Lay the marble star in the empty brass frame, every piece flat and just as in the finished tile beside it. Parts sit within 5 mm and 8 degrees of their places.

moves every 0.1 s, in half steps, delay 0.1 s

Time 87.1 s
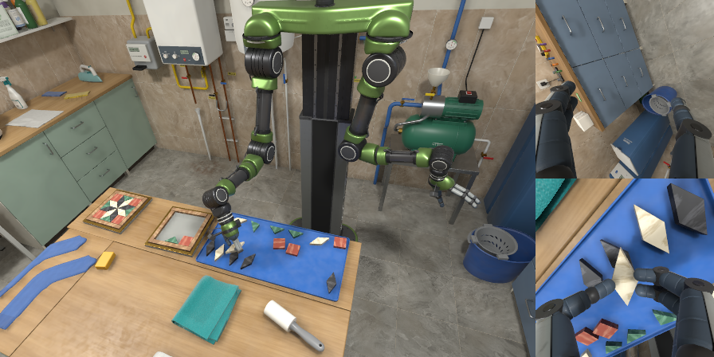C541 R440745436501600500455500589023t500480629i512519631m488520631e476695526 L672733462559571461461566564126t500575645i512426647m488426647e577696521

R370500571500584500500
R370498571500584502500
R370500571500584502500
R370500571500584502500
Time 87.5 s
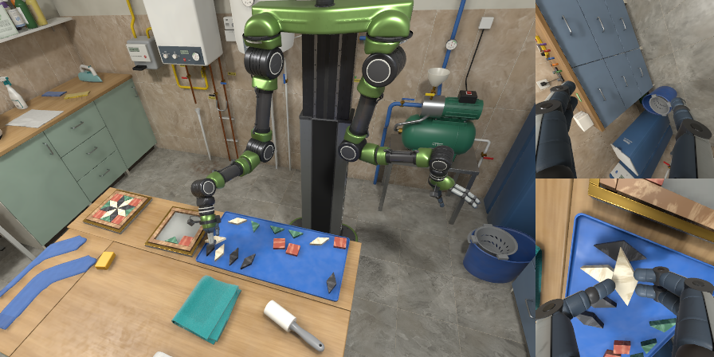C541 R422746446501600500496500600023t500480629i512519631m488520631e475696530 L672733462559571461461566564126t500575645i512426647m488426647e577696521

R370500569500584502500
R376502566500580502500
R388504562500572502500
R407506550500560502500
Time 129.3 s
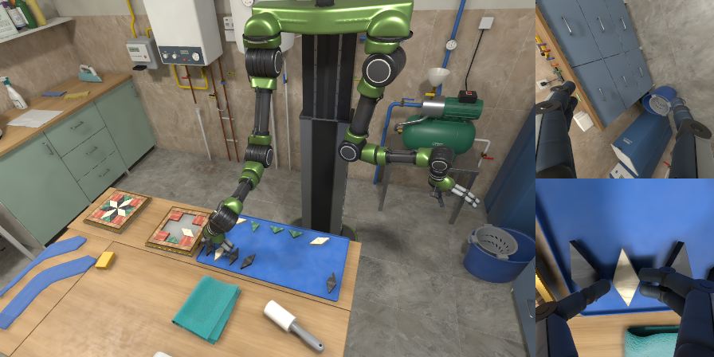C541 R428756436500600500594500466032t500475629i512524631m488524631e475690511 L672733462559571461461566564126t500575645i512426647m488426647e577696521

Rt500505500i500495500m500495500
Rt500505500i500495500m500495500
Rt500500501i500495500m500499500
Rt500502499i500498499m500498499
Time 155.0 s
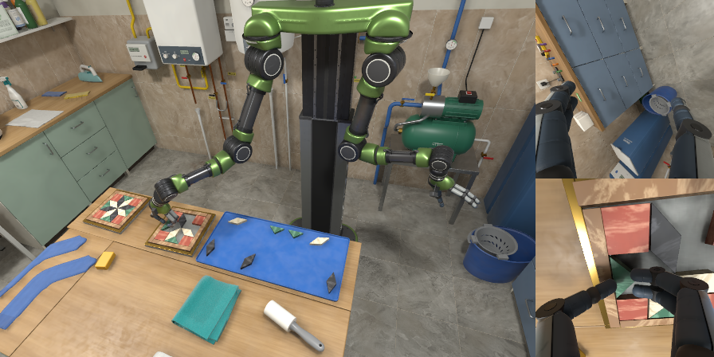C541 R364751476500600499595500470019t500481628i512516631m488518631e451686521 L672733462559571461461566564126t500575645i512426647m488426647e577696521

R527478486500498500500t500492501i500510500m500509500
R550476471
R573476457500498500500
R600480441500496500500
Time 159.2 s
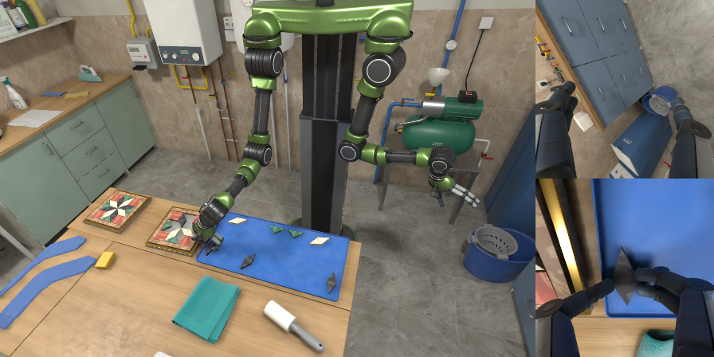C541 R417755444500600500597500476024t500479630i512520632m488520631e473692516 L672733462559571461461566564126t500575645i512426647m488426647e577696521

Rt500508495i500494496m500494496
Rm500494497
R500498502t500508496i500493497m500493497
R500492502
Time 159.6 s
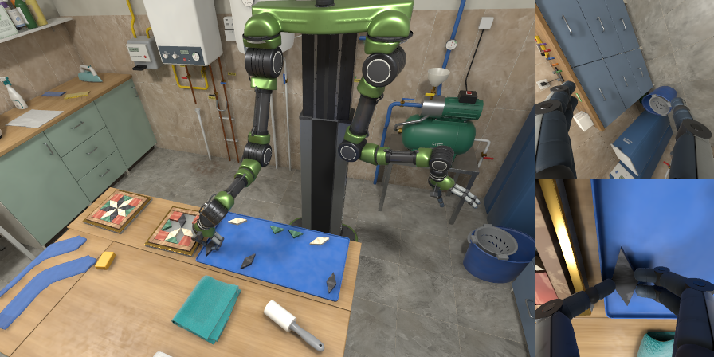C541 R417756444500600500597500476023t500480628i512520631m488520631e473692516 L672733462559571461461566564126t500575645i512426647m488426647e577696521

R500482502
R500470502
R494466504500498502500
R483466509500494502500
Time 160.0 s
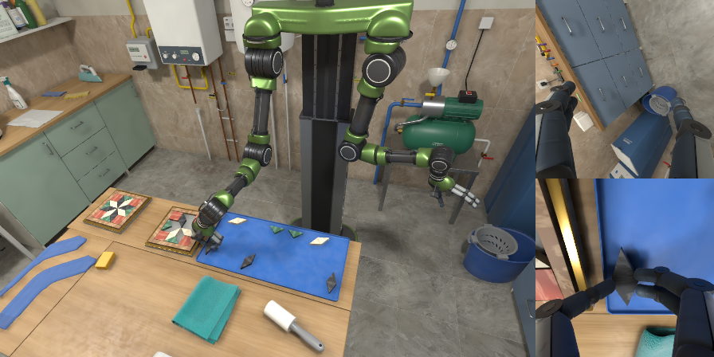C541 R417752444500600499597500476023t500480629i512520631m488520631e473692517 L672733462559571461461566564126t500575645i512426647m488426647e577696521

R461468519502488500500
R434468530500482500500
R405472542500476500500
R379480552500470500500
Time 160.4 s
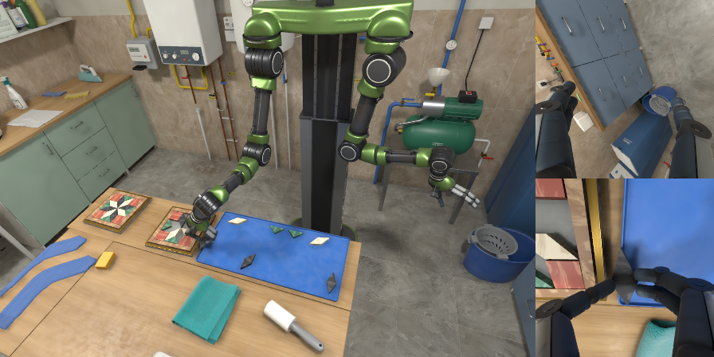C541 R408747448500600500599500485023t500480629i512520631m488520631e471692518 L672733462559571461461566564126t500575645i512426647m488426647e577696521

R371490557500466500500
R375500556500468502500
R397506547500472502500
R422506537500480502500
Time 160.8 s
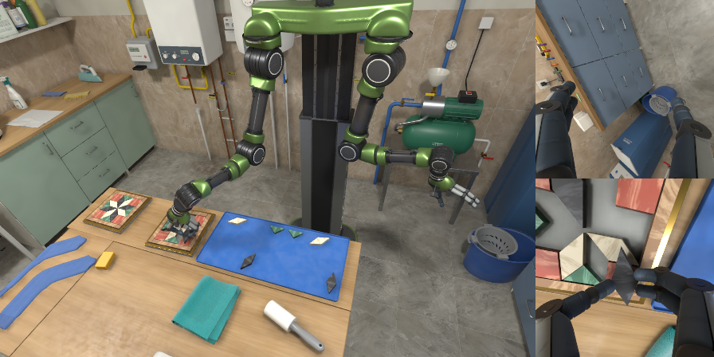C541 R388747456501600500600499503023t500480629i512520631m488520631e464691520 L672733462559571461461566564126t500575645i512426647m488426647e577696521

R449508523500486502500
R475510514
R490510507
R500506502
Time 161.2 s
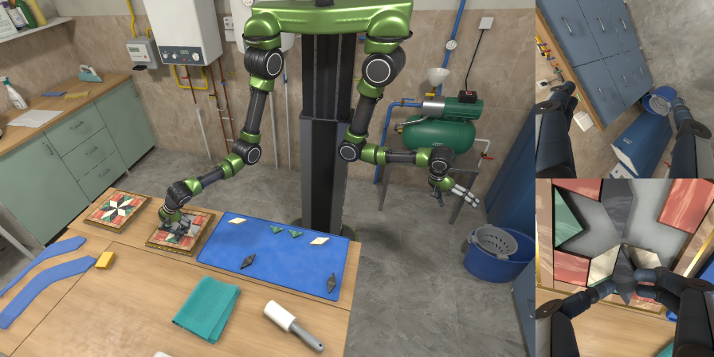C541 R381748459500600500600500509023t500480629i512520631m488520631e461690520 L672733462559571461461566564126t500575645i512426647m488426647e577696521

R502502502
hold
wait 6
R504500502
R506500502498502500500
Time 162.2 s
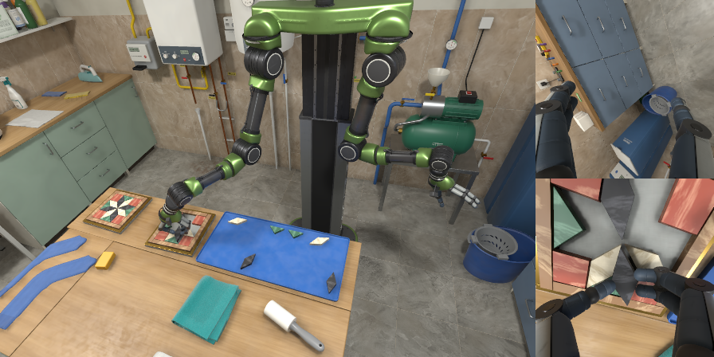C541 R381749459500600500600500509023t500480629i512520631m488520631e461690520 L672733462559571461461566564126t500575645i512426647m488426647e577696521

R506502502
R504502502
R502506502
R502510500
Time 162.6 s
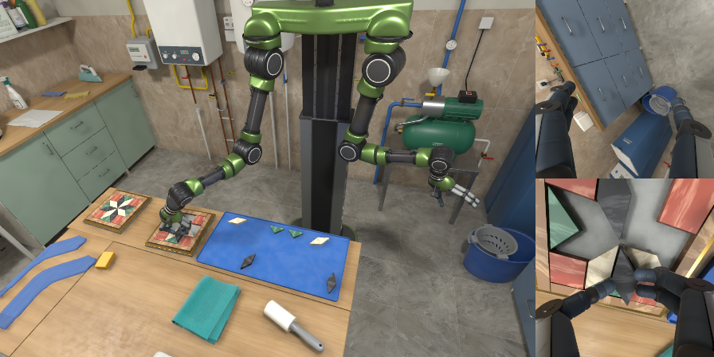C541 R382750459500600500600500508023t500480629i512520631m488520631e461690521 L672733462559571461461566564126t500575645i512426647m488426647e577696521

R500514500
R500512500
R500508502
hold
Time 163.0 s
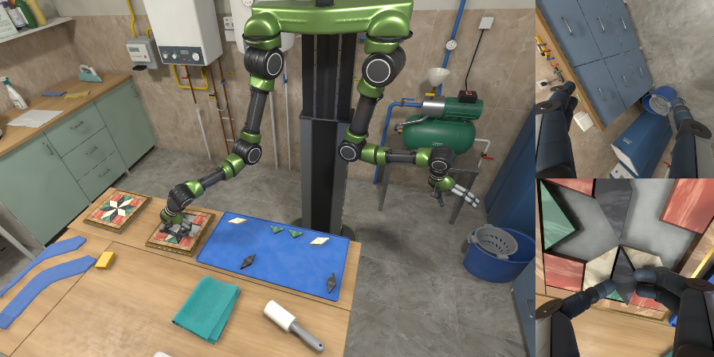C541 R382752459500600500600500508023t500480629i512520631m488520631e461690520 L672733462559571461461566564126t500575645i512426647m488426647e577696521

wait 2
R502496500t500506497i500495498m500495498
R502494500t500502499i500498499m500498499
R502486500t500499500i500501500m500501500
R504478502t500498500i500502500m500502500
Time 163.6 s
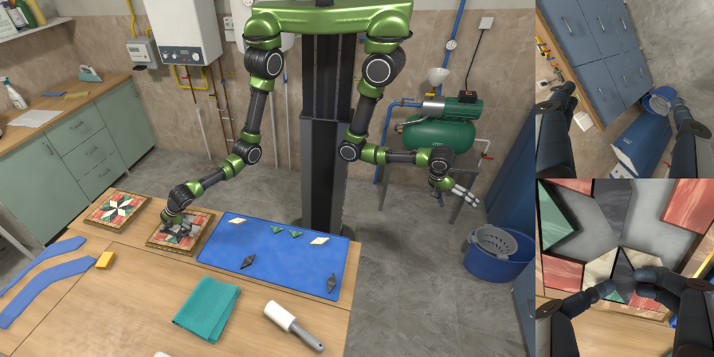C541 R382752459500600500600500508023t500480629i512520631m488520631e461690520 L672733462559571461461566564126t500575645i512426647m488426647e577696521

R516476501500494500500t500496500i500504500m500504500
R534476500500488500500t500494500i500506500m500506500
R564476496500478500500t500495501
R594476492500470500500m500503500
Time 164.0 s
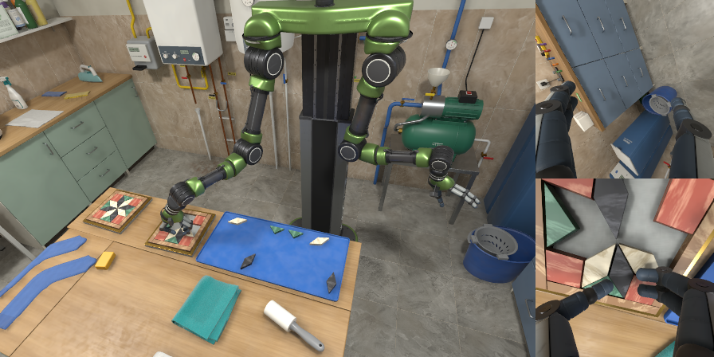C541 R384749459500600500599500511030t500476629i512523631m488524631e463691521 L672733462559571461461566564126t500575645i512426647m488426647e577696521

R625482488500460500500t500498501
R649488486500452500500
R663494485500446500500t500499500
R667496485500444500500
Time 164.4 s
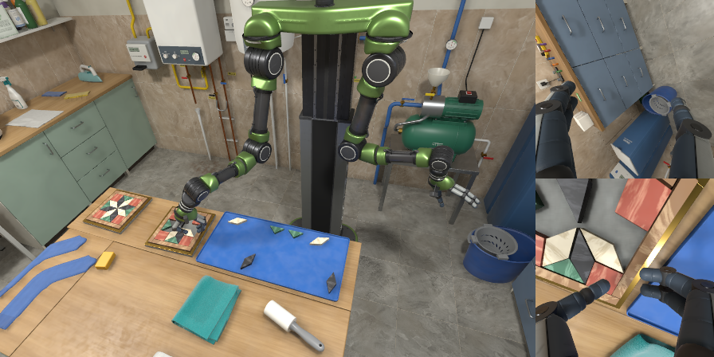C541 R401746457499600500595501530036t500473630i512526631m488526631e474695529 L672733462559571462461566564126t500575645i512426647m488426647e577696521

R667498485500444498500
R667500483500444498500
R669500483500444498500
R669500483500444498500
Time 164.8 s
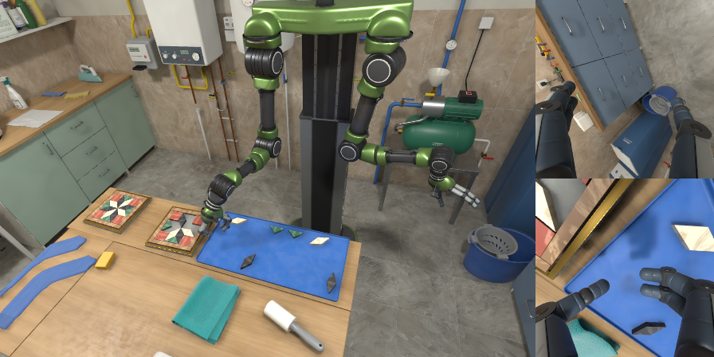C541 R429746454499600500581501559037t500472630i512526631m488527631e485698540 L672733462559571462461566564126t500575645i512426647m488426647e577696521

R669500485500444498500
R669500485500444498500
R669500485500444498500
R669500485500442498500
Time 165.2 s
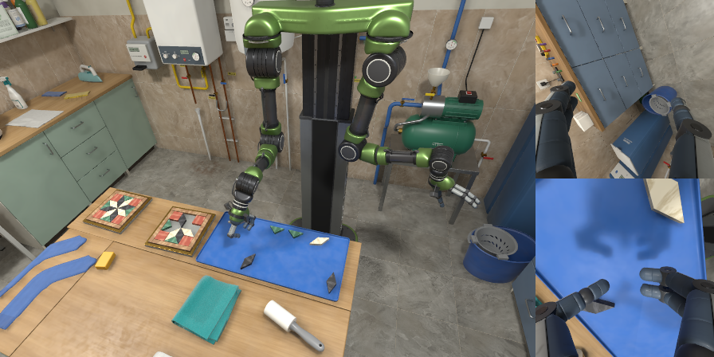C541 R456746451499600500559500581037t500472630i512526631m488527631e489698548 L672733462559571462461566564126t500575645i512426647m488426647e577696521

R669500485500444498500
R669500483500444498500
R669500483500444498500
R669500483500444498500
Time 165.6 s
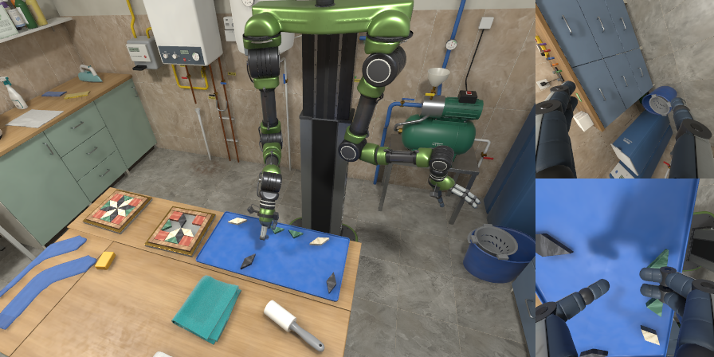C541 R487746448499600500526500597037t500472630i512526631m488527631e488698550 L672733462559571462461566564126t500575645i512426647m488426647e577696521

R669500483500444498500
R667504483500444496500
R653516484500448496500
R631526485500456498500
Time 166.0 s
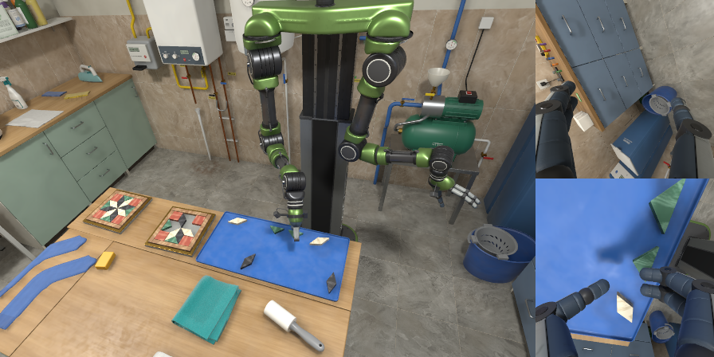C541 R511746446499600500499500600037t500472630i512526631m488527631e488698546 L672733462559571462461566564126t500575645i512426647m488426647e577696521

R600530489500466498500
R570528493500478498500
R540524497500486498500
R518520499500494498500
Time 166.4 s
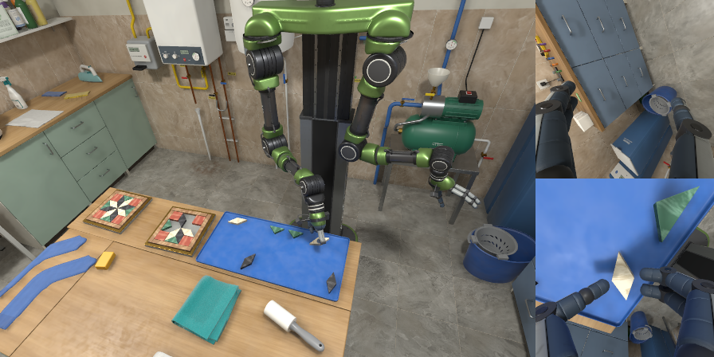C541 R531751443499600500476500597037t500472630i512526631m488527631e492698539 L672734462559571462461566564126t500575645i512426647m488426647e577696521

R506514502
hold
hold
hold
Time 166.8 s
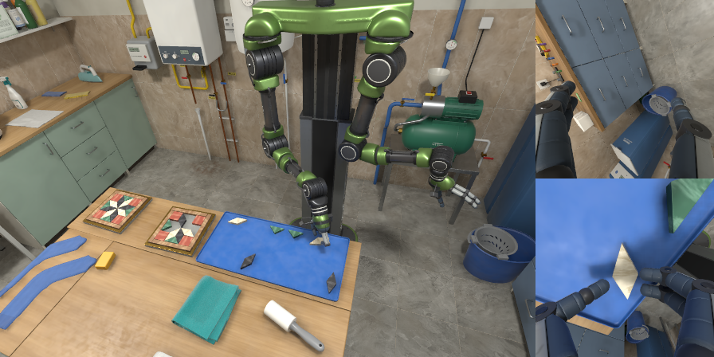C541 R532753443500600500474500597037t500472630i512526631m488527631e492697539 L672733462559571462461566564126t500575645i512426647m488426647e577696521

hold
hold
hold
R496498502
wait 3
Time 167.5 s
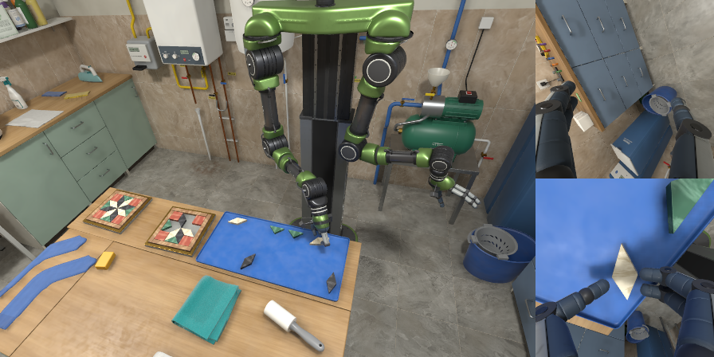C541 R532753443500600500474500597037t500472630i512526631m488527631e492697539 L672733462559571462461566564126t500575645i512426647m488426647e577696521

hold
R496502500
R494504500
R494510500
R496514500
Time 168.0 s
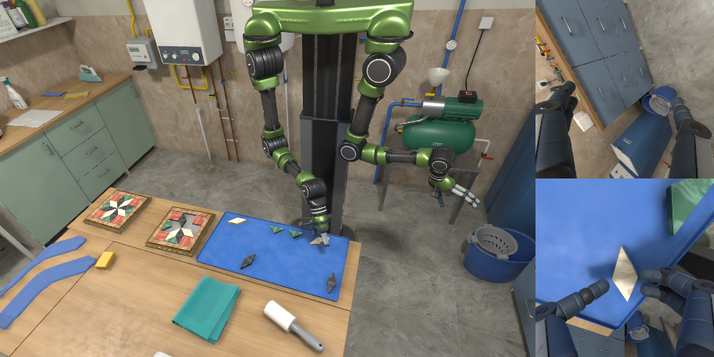C541 R531754443500600500474500597037t500472630i512526631m488527631e492698539 L672733462559571462461566564126t500575645i512426647m488426647e577696521

R498514502
R500508502
hold
hold
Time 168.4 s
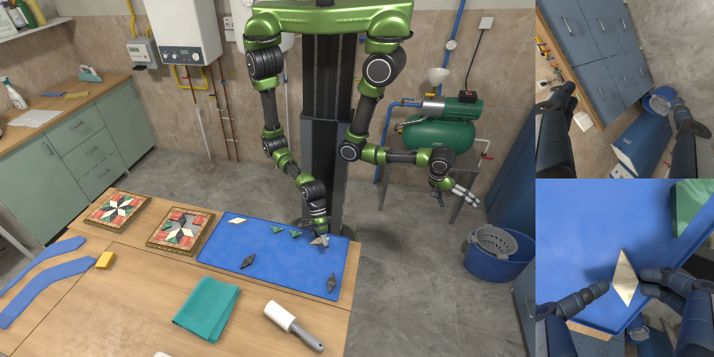C541 R531756443500600500474500597037t500472630i512526631m488527631e492698539 L672733462559571462461566564126t500575645i512426647m488426647e577696521

hold
Rt500505500i500495500m500495500
hold
Rt500505500i500495500m500495500
Rt500505500i500495500m500495500
Rt500505500i500495500m500495500
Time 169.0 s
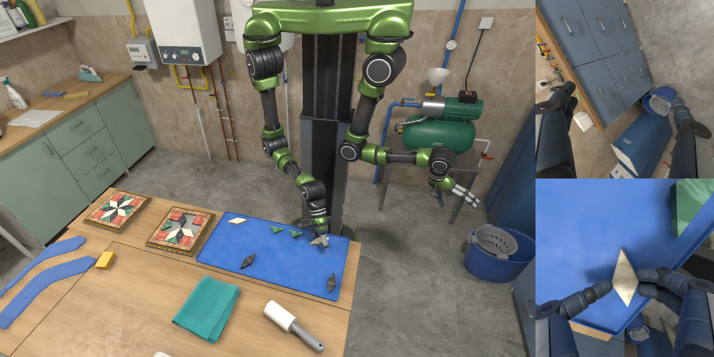C541 R531756443500600500474500597028t500477630i512522631m488522631e492698539 L672733462559571462461566564126t500575645i512426647m488426647e577696521

Rt500501500i500495500m500499500
Rt500501499i500499499m500498499
Rt500504498i500497498m500496498
Rt500508496i500495497m500494497
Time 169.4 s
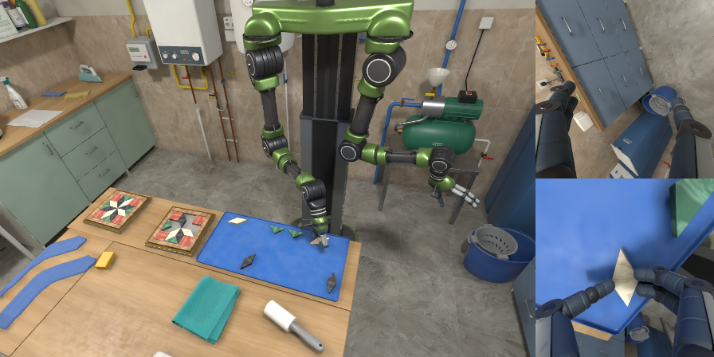C541 R531756443500600500474500597024t500479630i512519632m488520631e492697539 L672733462559571461461566564126t500575645i512426647m488426647e577696521

Rt500506498i500496498m500495498
R500498502i500495498
R500492502t500506497
R500484502t500507496i500494497m500494497
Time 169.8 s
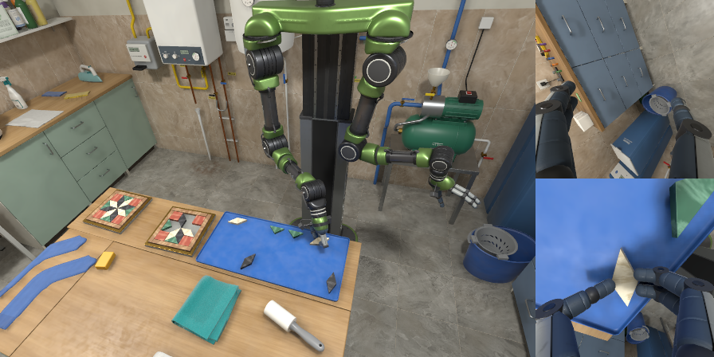C541 R531755443500600500474500597023t500480629i512519631m488520631e492698539 L672733462559571461461566564126t500575645i512426647m488426647e577696521

R500472500
R492466503500504500500t500508496
R478466507500510500500m500493497
R455468513500522500500
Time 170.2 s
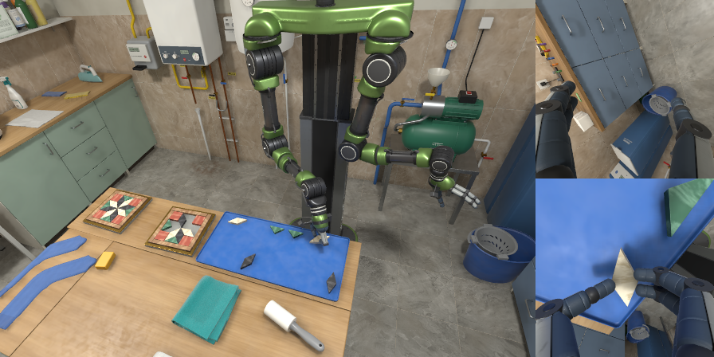C541 R531751443500600500475500597023t500480629i512519631m488520631e492698539 L672733462559571462461566564126t500575645i512426647m488426647e577696521

R427468521500536500500
R396472529500552500500i500493497
R370480537500566500500t500509496
R352488540500574500500
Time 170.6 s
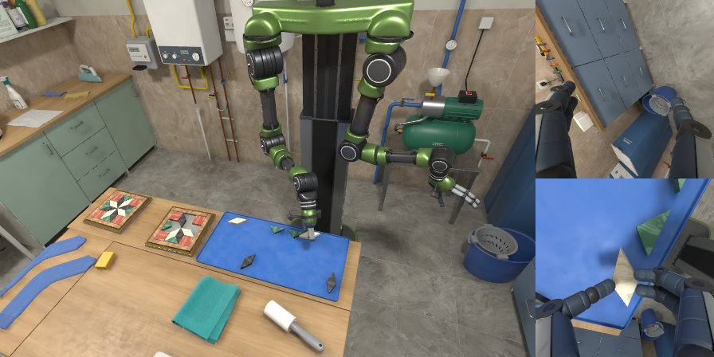C541 R516746447500600500501500600023t500480629i512519631m488520631e488698546 L672733462559571461461566564126t500575645i512426647m488426647e577696521

R344494542500578502500
R340498543500580502500
R338498543500582502500
R338500543500582502500
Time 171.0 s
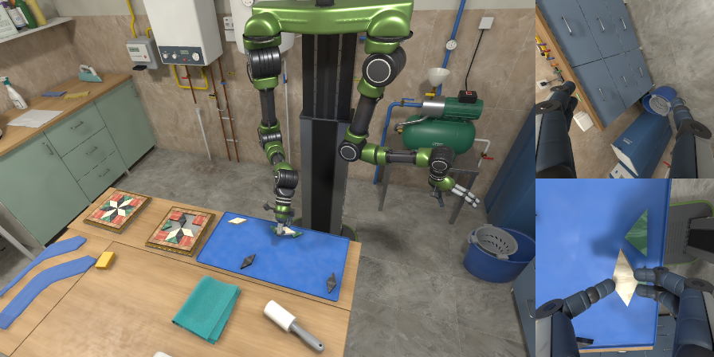C541 R490746453501600500545500590023t500480629i512519631m488520631e487698555 L672733462559571461461566564126t500575645i512426647m488426647e577696521

R338500543500582502500
R338500543500582502500
R338500543500582502500
R338498543500580502500
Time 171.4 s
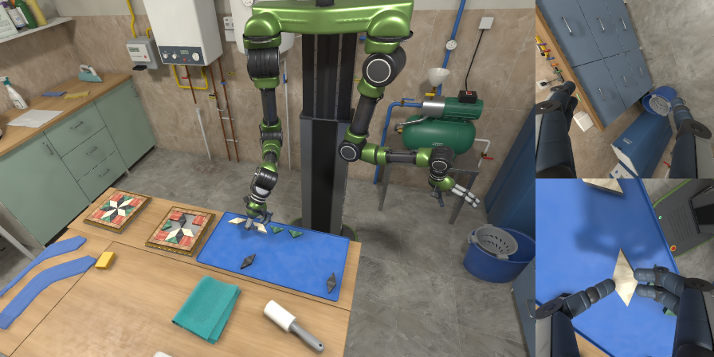C541 R467746459501600500576499565023t500480629i512519631m488520631e489697556 L672733462559571461461566564126t500575645i512426647m488426647e577696521

R338500543500580502500
R338500543502580502500
R336500543502582502500
R338498543502582502500
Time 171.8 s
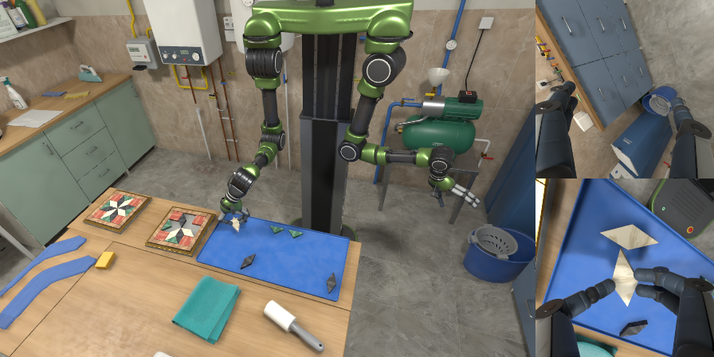C541 R441746466501600499597499524023t500480629i512519631m488520631e490698551 L672733462559571461461566564126t500575645i512426647m488426647e577696521

R336498543500582502500
R338498543500582502500
R336500543500580502500
R344502542502576502500
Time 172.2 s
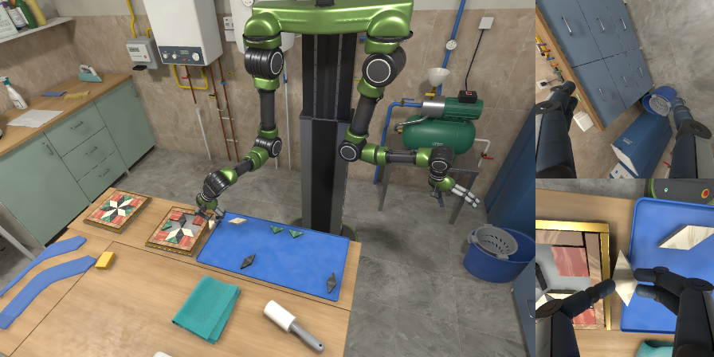C541 R415746473501600499598499478023t500480629i512519631m488520631e484698540 L672733462559571461461566564126t500575645i512426647m488426647e577696521

R358504537502570502500
R384506532502558502500
R413506524500544502500
R445508518500528502500
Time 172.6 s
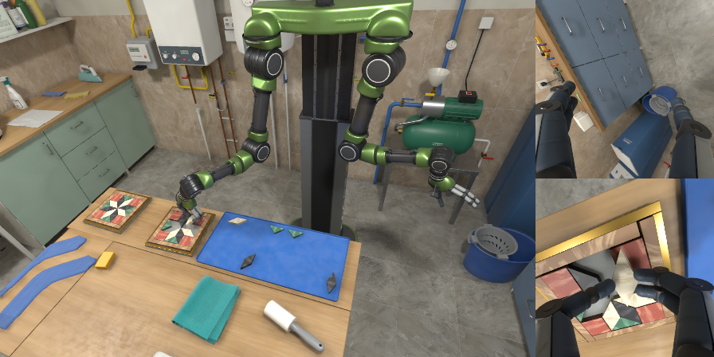C541 R391747479500600500581499441023t500480629i512519631m488520631e468694528 L672733462559571461461566564126t500575645i512426647m488426647e577696521

R473510510
R490510505
R498506502500502500500
hold
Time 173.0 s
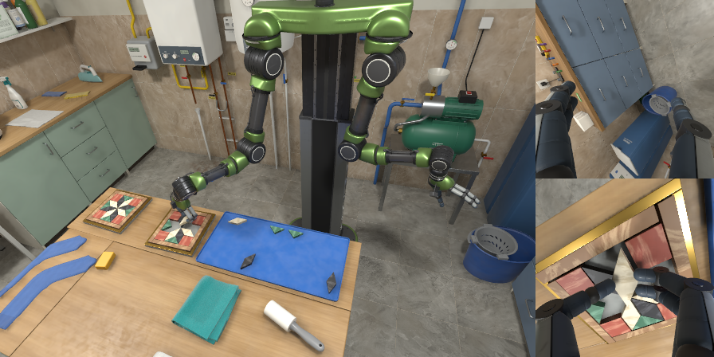C541 R387749480500600500577500436023t500480629i512519631m488520631e465693526 L672733462559571461461566564126t500575645i512426647m488426647e577696521

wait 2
R502498500
hold
R504498500
R504498500
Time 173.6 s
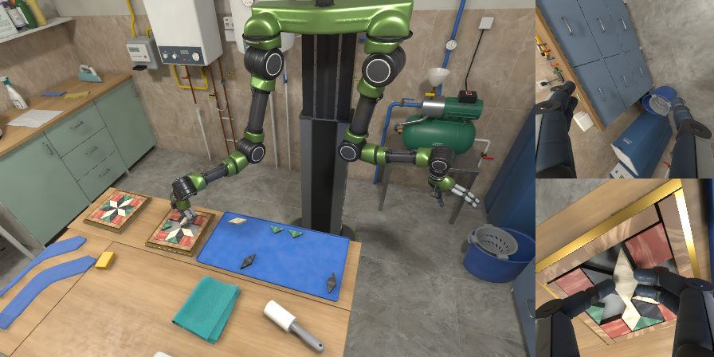C541 R387749480500600500577500436023t500480629i512519631m488520631e465693526 L672733462559571461461566564126t500575645i512426647m488426647e577696521

hold
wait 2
R504500500
R508500499
R508502499
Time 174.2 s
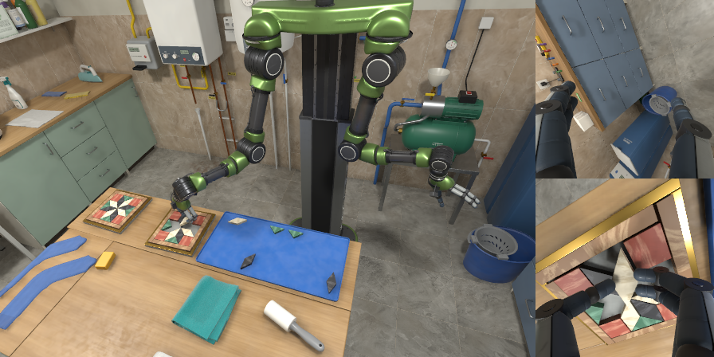C541 R388749479500600500577500436023t500480629i512519631m488520631e465693526 L672733462559571461461566564126t500575645i512426647m488426647e577696521

R506502502
R502508502
R502512502
R500514502
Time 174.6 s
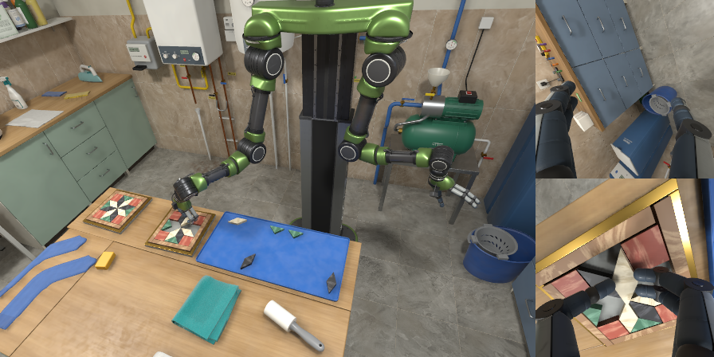C541 R388750479500600500577500436023t500480629i512519631m488520631e466693526 L672733462559571461461566564126t500575645i512426647m488426647e577696521

R500512502
R500508502
hold
hold
